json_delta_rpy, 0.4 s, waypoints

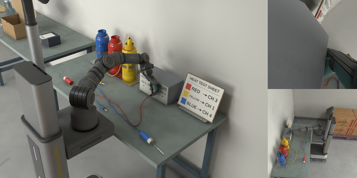R 582 40 59, -7 1 -100, -2 -100 -1, 2, tips 8 40 100, 17 54 107, 3 54 106. Base. Camera -562 -1078 1083, 56 64 -53, 75 -66 1

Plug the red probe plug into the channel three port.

{"arm": {"position": {"x": -0.2, "y": 2.9, "z": -0.6}, "rotation": {"roll": 0.3, "pitch": 1.4, "yaw": 0.4}, "grip": 0.00, "thumb": {"thumb_x": 6.9, "thumb_y": 12.5, "thumb_z": -5.6}, "index": {"index_x": -0.8, "index_y": -22.9, "index_z": -9.1}, "middle": {"middle_x": 1.0, "middle_y": -11.6, "middle_z": -4.6}}, "base": {"forward": -0.2, "left": -0.1, "turn_left": 0.0}}
